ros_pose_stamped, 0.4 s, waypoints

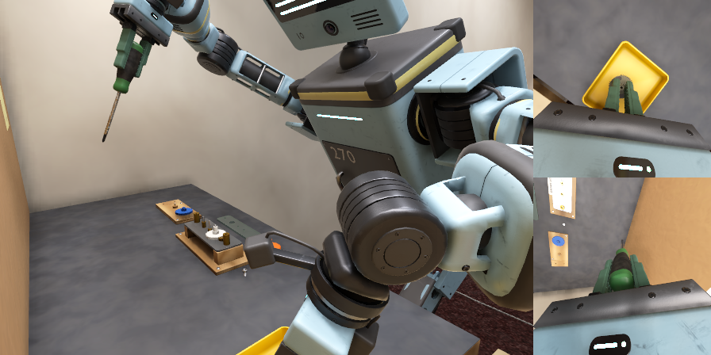R 614 -84 376, 40 12 -91, 69 61 39, 29. L 523 389 27, 27 -33 -91, -77 -63 0, 10. Base. Camera 658 641 322, -41 -88 -25, -91 42 -2
right_pose: {position: {x: 0.6140, y: -0.0840, z: 0.3760}, orientation: {x: 0.416, y: 0.883, z: 0.146, w: 0.160}}
right_gripper: {position: 0.0288}
left_pose: {position: {x: 0.5234, y: 0.3892, z: 0.0269}, orientation: {x: 0.883, y: -0.418, z: 0.195, w: 0.093}}
left_gripper: {position: 0.0099}
base: {forward: 0.0000, left: 0.0000, turn_left: 0.000}

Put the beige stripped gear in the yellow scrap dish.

right_pose: {position: {x: 0.6140, y: -0.0839, z: 0.3764}, orientation: {x: 0.416, y: 0.883, z: 0.146, w: 0.160}}
right_gripper: {position: 0.0006}
left_pose: {position: {x: 0.5234, y: 0.3892, z: 0.0260}, orientation: {x: 0.883, y: -0.417, z: 0.194, w: 0.092}}
left_gripper: {position: 0.0259}
base: {forward: -0.0001, left: -0.0001, turn_left: 0.000}
